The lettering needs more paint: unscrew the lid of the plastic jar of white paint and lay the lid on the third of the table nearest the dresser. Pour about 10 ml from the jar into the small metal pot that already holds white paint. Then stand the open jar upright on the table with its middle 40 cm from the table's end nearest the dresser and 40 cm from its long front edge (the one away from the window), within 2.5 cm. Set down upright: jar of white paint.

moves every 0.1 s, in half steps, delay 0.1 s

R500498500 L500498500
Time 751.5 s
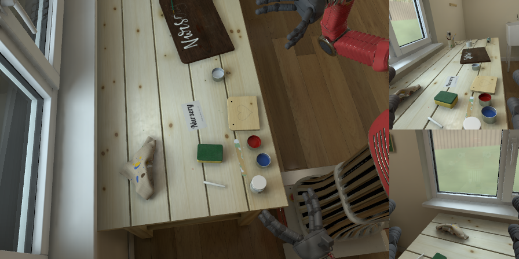C566 R548675409412507453453504588126t518426647i518574647m482574647r482426647e624748453 L554721292456507589589518543126t518574647i518426647m482426647r482574647e645755207

R489500501500504496500t500504500i500496500m500496500r500504500 L503510505499496498500t500496500i500504500m500504500r500496500
R470502503499508487500t500507500i500493500m500493500r500507500 L509530514497490493500t500493500i500508500m500508500r500492500
R450504497497512479500t500510500i500491500m500491500r500509500 L515554522494482487500t500490500i500510500m500510500r500490500
R437506483496516473500t500510500i500490500m500490500r500510500 L516574530495474485500t500490500i500510500m500510500r500490500
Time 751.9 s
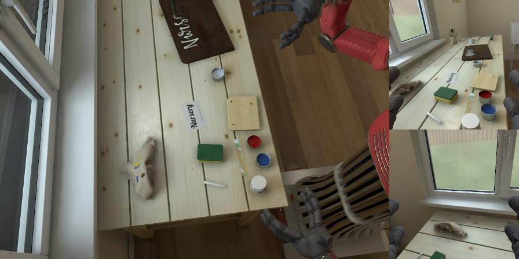C566 R544676410411512456457508590120t518432647i518568647m482568647r482432647e623745455 L555726294451510587587515547120t518568647i518432647m482432647r482568647e647756207

R441510468495518471500t500508500i500490500m500490500r500510500 L516576530495474485500t500491500i500510500m500510500r500490500
R454514457496518473500t500506500i500489500m500489500r500511500 L516572530495476485500t500494500i500510500m500510500r500490500e543542544
R467514452498516477500t500505500i500489500m500489500r500511500e485388540 L512562525494478487500t500495500i500511500m500511500r500489500e538548557
R475514452497512479500t500506500i500489500m500489500r500511500e489388534 L510554522494480487500t500494500i500511500m500511500r500489500
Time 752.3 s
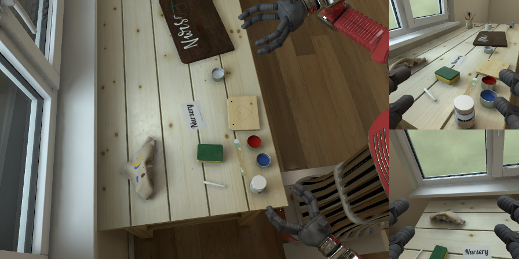C566 R532680403410529467471517594097t518443647i518555647m482555647r482445647e618726465 L557742300438519576579508561096t518557647i518445647m482445647r482555647e656761212

R485516458497510484500t500507500i500489500m500489500r500511500e483418515 L508542516496484491500t500493500i500509500m500509500r500491500
R491516462498508486500t500508500i500489500m500489500r500511500e456472490 L507536515497488493500t500492500i500504500m500504500r500496500
R491514462499508487500t500508500i500489500m500489500r500511500e433508469 L505536515497488493500t500492500i500503500m500503500r500497500
R491514458498508486500t500508500i500496500m500496500r500504500e417522455 L505538515496488491500t500499500i500508500m500508500r500492500
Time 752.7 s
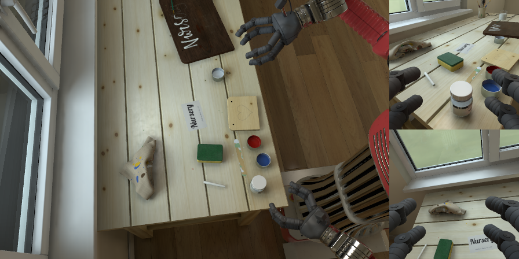C566 R529684394412540473481522596074t518451647i518542647m482542647r482458647e613710468 L559752303432525569572505570078t518548647i518454647m482454647r482546647e662769222

R496526438497512479500t500508500i500495500m500495500r500505500e397522435 L510550522495484489500t500503500i500501500m500501500r500500499
R501540416496516473500t500508500e385508419 L517564527495478485500t500501500r500501500
R511550405497518470500t500504500e393488417 L517560527495478485500i500499500m500499500r500501500
R522558406496520469500t500505500e414468428 L516544519495482489500t500489499i500514498m500514498r500485499
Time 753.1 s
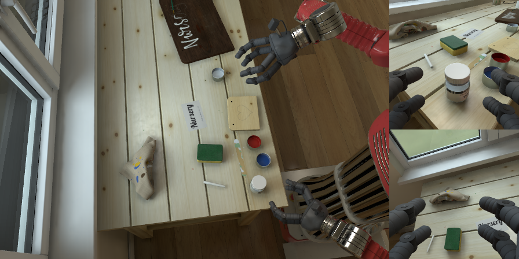C566 R528691380418553480494526596059t518461647i518536647m482536647r482464647e593713455 L561764308426534558562501578076t518548647i518456647m482456647r482544647e670775236

R536562415496520469500t500504499i500494499m500494499r500506499e433460441 L510522511497490495500t500499500i500499500m500499500r500501500
R542566425496520469500t500501500i500499500m500499500r500501500e447458452 Lt500499500i500496500m500496500r500504500
R549572433496520467500t500501500i500501500m500501500r500499500e456460452 Lt500501500i500494500m500494500r500506500
R552572441495520465500e463462458 Lt500499500i500497500m500497500r500503500
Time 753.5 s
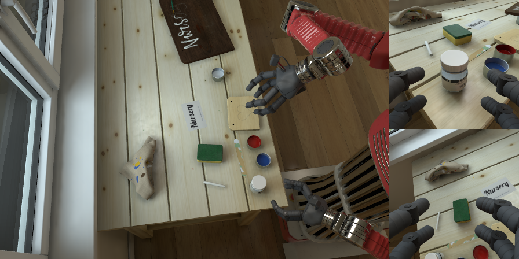C566 R536706363429570491514527595052t518465647i518533647m482533647r482467647e577706441 L562768310424537553557500582071t518544647i518458647m482458647r482542647e676777246

R547568445495518465500e468462460
R537564447495520465500e471464461
R520558444495520465500e472462454
R507552439495520465500e471470447
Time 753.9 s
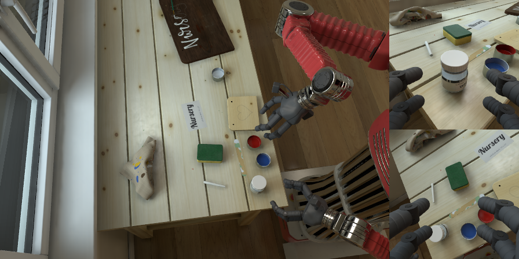C566 R545721352448585497535524591054t518465647i518535647m482535647r482465647e570698432 L562768309424537553557500582071t518544647i518456647m482456647r482544647e676777246

R499546436496520467500e472472445
R496548434496520467500e474472439
R494546434496520467500e476492438
R493546437494520468500e479520441
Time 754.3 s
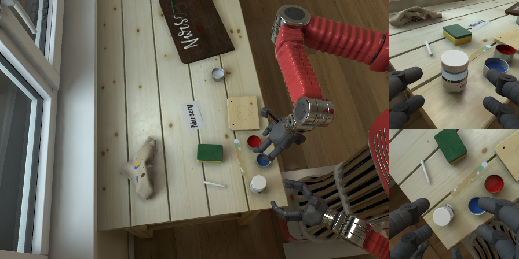C566 R545732338470595501553515583054t518465647i518535647m482535647r482465647e564691420 L562768309424537553557500582071t518544647i518456647m482456647r482544647e676777246

R496548438494520468500
R496546440495520469500
R497536451497516475500
R497526464496510482500
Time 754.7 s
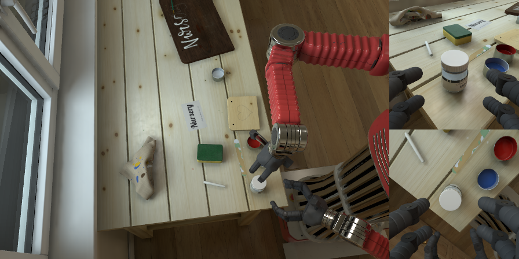C566 R545743325494600501567504574054t518465647i518535647m482535647r482465647e560696406 L562768309424537553557500582071t518544647i518456647m482456647r482544647e675778246

R500512480498506490500
R501504493
hold
hold
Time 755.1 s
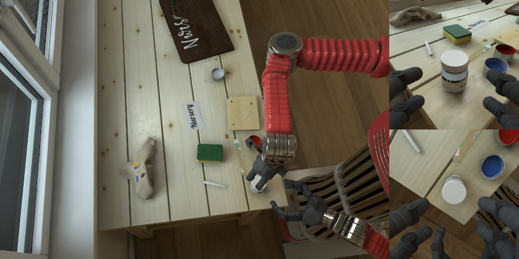C566 R544746321500600500570499571054t518465647i518535647m482535647r482465647e559699401 L562768309424537553557500582071t518544647i518456647m482456647r482544647e675778246

hold
hold
R503496501
R503494501 L503496501
hold
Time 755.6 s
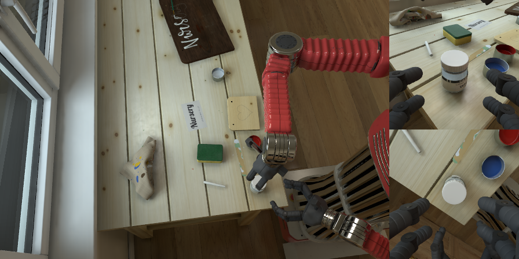C566 R545746322500600500570500571054t518465647i518535647m482535647r482465647e559699401 L562768309424537553557500582071t518544647i518456647m482456647r482544647e675778246

hold
hold
R502496499500544500500 L488512508
R502496499500590500500 L473528519
